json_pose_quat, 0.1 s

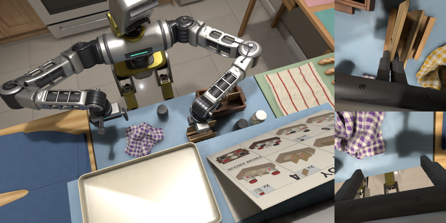R 327 -188 981, 0 0 -100, 0 -100 0, 110. L 439 158 931, 1 -1 -100, 100 -3 1, 5. Base. Camera 713 -22 1849, -38 7 -92, 28 96 -4
{"right": {"position": [0.327, -0.188, 0.981], "rotation": [0.000, -1.000, 0.000, 0.000], "gripper": 0.110}, "left": {"position": [0.439, 0.158, 0.931], "rotation": [0.005, 0.717, 0.697, 0.001], "gripper": 0.005}, "base": [0.000, 0.000, 0.000]}

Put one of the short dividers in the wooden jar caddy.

{"left": {"position": [0.425, 0.165, 0.963], "rotation": [-0.001, 0.753, 0.658, 0.001], "gripper": 0.000}}
